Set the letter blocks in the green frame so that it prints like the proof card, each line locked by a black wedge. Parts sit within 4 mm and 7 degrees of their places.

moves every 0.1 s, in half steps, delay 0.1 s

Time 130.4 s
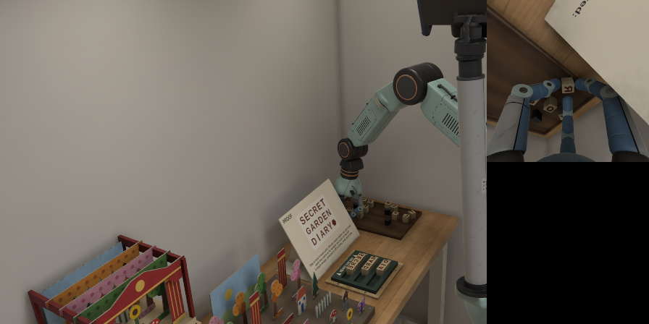C523 R559728654487599505410486542027t500478646i519511647m481511646e602604602

hold
Rt500505500i495497500m504498500
hold
Rt500505500i495497500m504498500
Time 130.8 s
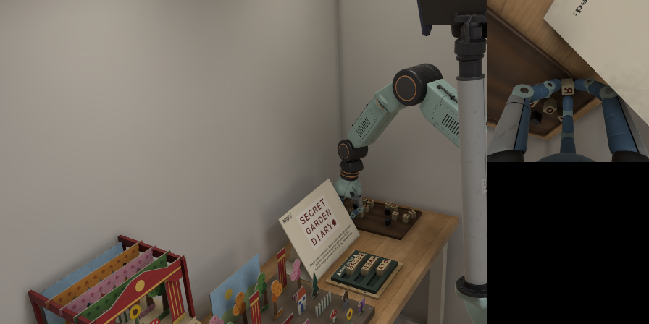C523 R559729654487599505410486542022t500481647i516510647m483510647e602604602

Rt500499500i500499499m504498500
Rm504498500
Rm504497500
Rm504497500
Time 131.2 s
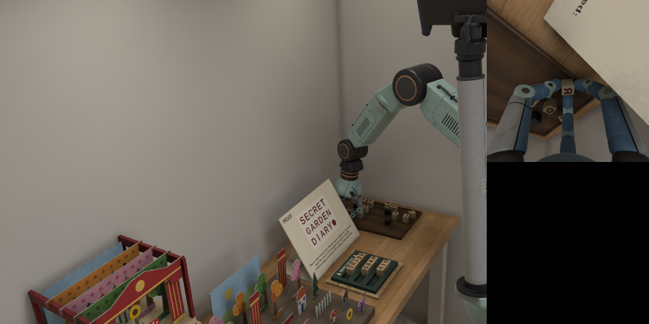C523 R559729654487599505410486542020t500480647i517510647m488507647e602604602

Rt500503499i497498499m502499499
Rt500505498i494497498m504498498
Rm502499498
Rm503498498
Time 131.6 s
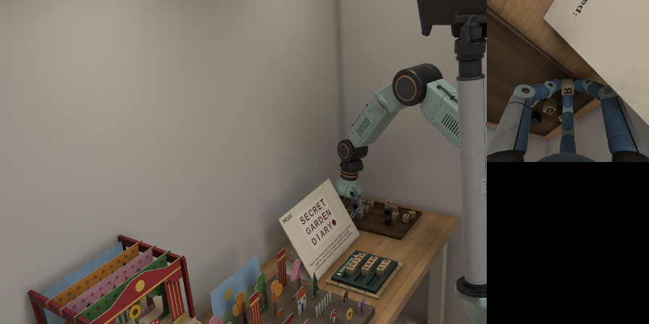C523 R559729654487599505410486542017t500481647i515510647m489506646e602604602

Ri496497498
hold
hold
R498490501
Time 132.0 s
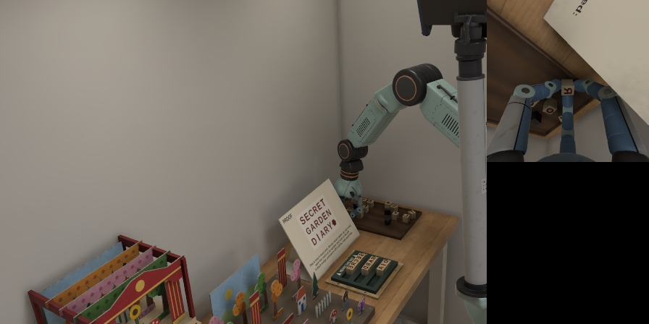C523 R559729654487599505410486542017t500481646i515510647m489506646e602604602

R500478500
R500466500
R504462500500504500500t500504499i496496498
R525470499498518501500
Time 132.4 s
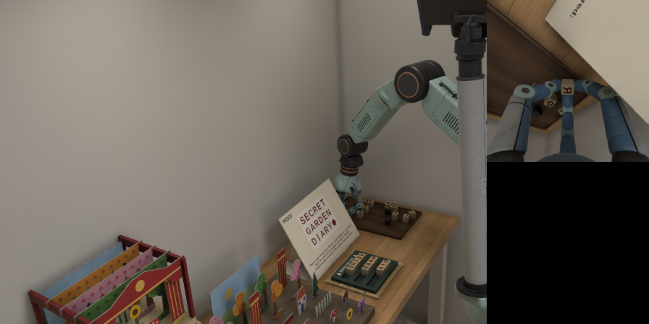C523 R559722654487599505411486543017t500481646i515510646m490506646e603600600

R551484492496536500500
R572488472491558501500m503499499
R580486446490572499500
R564488413490570499500
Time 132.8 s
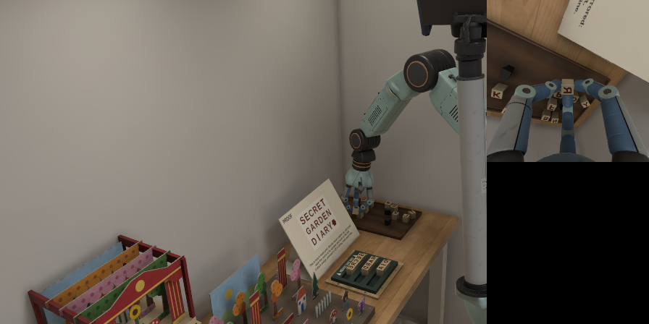C523 R573719648489599505434489575016t500482647i515509646m490506646e610591597

R541494388493560500500t500504498i495495497
R518498376496534498500
R503500376498510497500
R491504374
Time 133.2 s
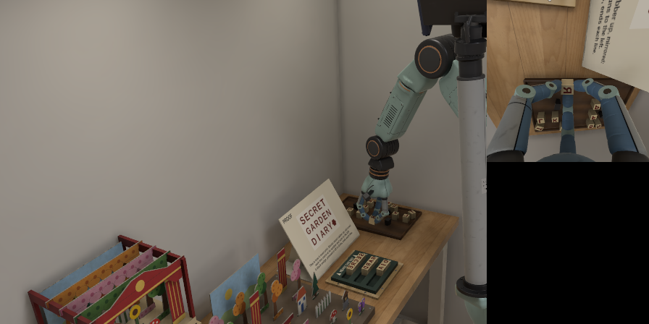C523 R578718622491599506458491590016t500482646i515509646m490506646e612581585

R483506377498500497500
R478506377i495496498
R473506376
R469506378
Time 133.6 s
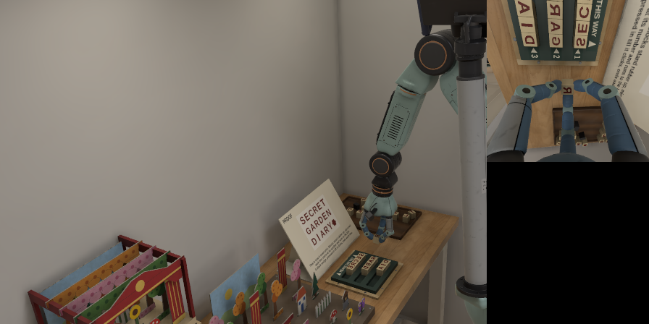C523 R573719596492600505457492590016t500482646i515509646m490506646e606577574

R466506380499500498500
R467506386
R471508400
R478508427497500499500
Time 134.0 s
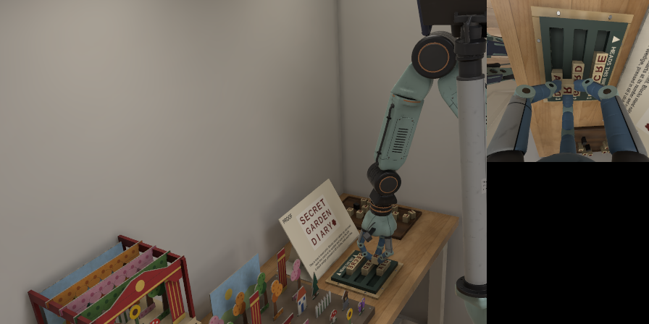C523 R566720572493600506457492590016t500482646i515509647m490506646e600576563

R485506453
R492504476
Rt500503499i496496498m501500499
hold
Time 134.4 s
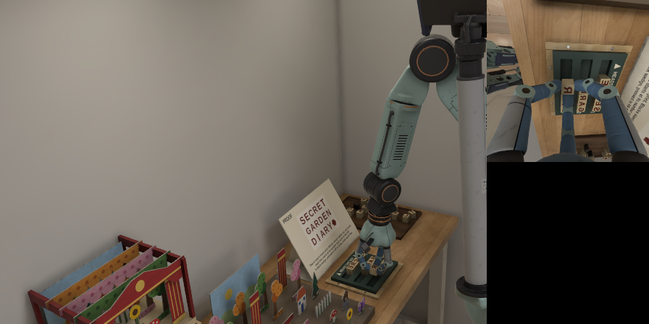C523 R564721565493600505457493590016t500482646i515510647m490506646e597576560

R500500500
Rm501500500
hold
hold
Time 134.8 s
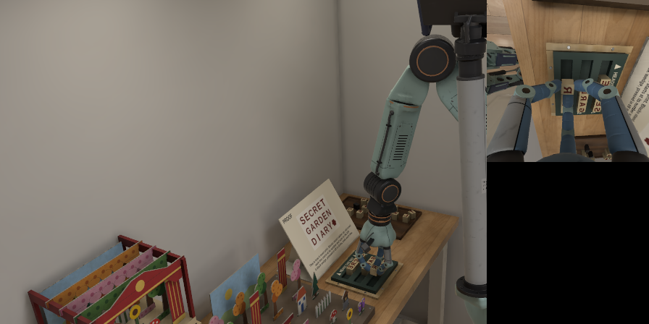C523 R564721565493600504457493590017t500481646i515510647m490506646e597576560

R501508502494494501500
R502518503489490502500
R502518503492492503500
R501516502
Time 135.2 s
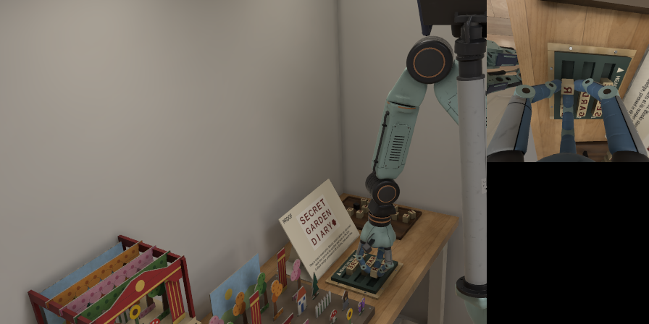C523 R565724566492600499453497588017t500481646i515510647m490506646e596578563

R499512498
R499510498
R500510500
R501510502
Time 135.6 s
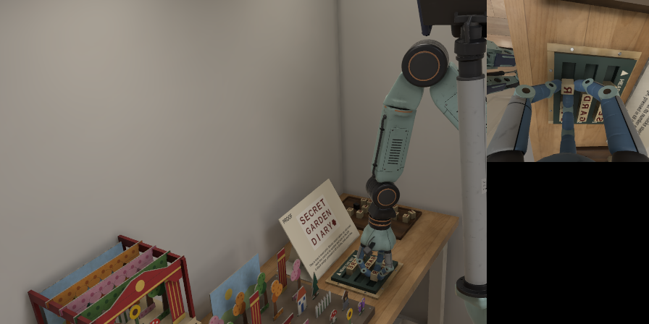C523 R564726565492600499453497588017t500481646i515510647m490506646e594580564

R501508502
R501504502
Ri495495497
hold
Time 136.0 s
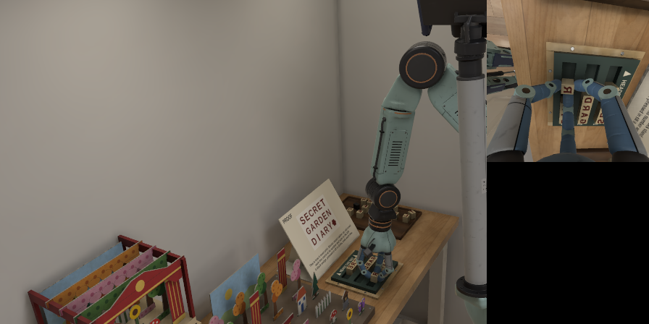C523 R565727566492600499453497588016t500481647i515509647m491506646e593581564

hold
Rt500502499i498498499
Rt500501500i500500501
Rt500498500i502501500m498501500
